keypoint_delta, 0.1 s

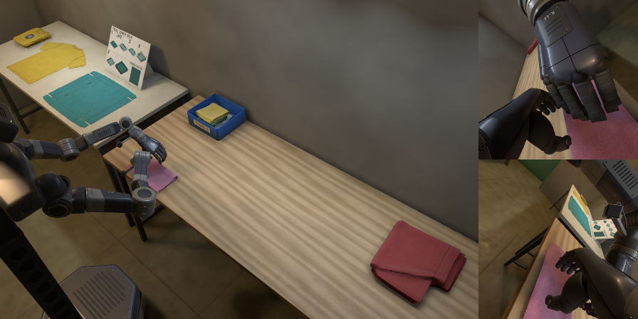R -565 1444 1436, 12 98 18, -65 -6 75, 57, tips 15 11 124, 21 82 125, 4 83 125, -12 83 121, -28 85 109. L -513 1444 1522, 14 99 10, -84 6 55, 57, tips 15 -10 124, 21 -82 125, 4 -83 125, -13 -83 122, -28 -85 110. Base. Camera 2305, -4 69 72, 100 6 0

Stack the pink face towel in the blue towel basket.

R496507506502499508501501495t500500500i500500500m500500500r500500500l500499500 L503506494498499508500501496t500500500i500500500m500501500r500500500l500501500 B500500500
